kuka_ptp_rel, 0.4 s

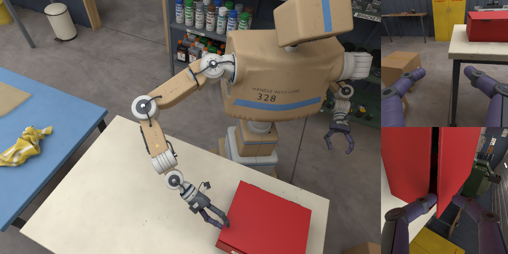R joints 62 64 -82 91 -13 18 56, 522 -267 131, 57 71 -42, 12 44 89, 22, tips 0 -20 146, 0 19 147. L joints -56 -4 41 122 -52 26 97, 200 310 74, 93 -33 -17, -33 -94 1, 58, tips 0 38 146, 0 -37 147. Torso joints 514. Base. Camera 754 -397 1025, -59 3 -80, 4 100 1

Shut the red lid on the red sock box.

R: PTP_REL {A1 -0.60, A2 1.61, A3 0.13, A4 0.34, A5 0.29, A6 1.25, A7 -0.34}
R: GRIP(20.4)
L: PTP_REL {A1 0.03, A2 0.01, A3 -0.01, A4 0.02, A5 0.01, A6 -0.06, A7 0.03}
L: GRIP(58.5)
